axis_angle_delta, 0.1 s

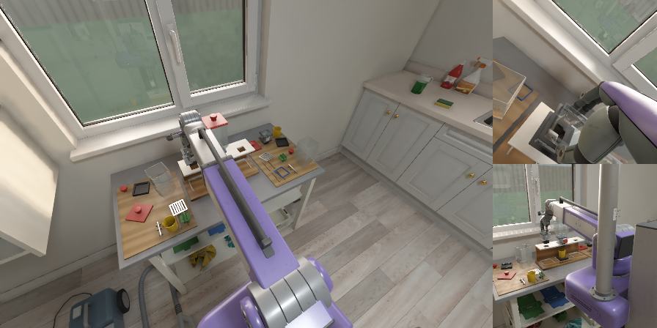R 746 -61 277, -2 1 -100, 100 -10 -2, 53, tips 16 12 122, 24 80 123, 6 80 123, -8 29 64, -17 31 57. Base. Camera 23 124 874, 58 -41 -71, -58 -82 0

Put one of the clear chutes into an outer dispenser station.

position: 0.1 -0.2 -1.6; rotation: -0.45 0.23 -0.87 0.9; gripper: 3.8; thumb: 0.1 2.4 -0.5; index: -0.1 -1.3 -0.1; middle: 0.0 -1.3 -0.3; ring: 0.0 0.0 -0.1; little: 0.1 0.0 0.1
base: 0.0 0.0 0.0
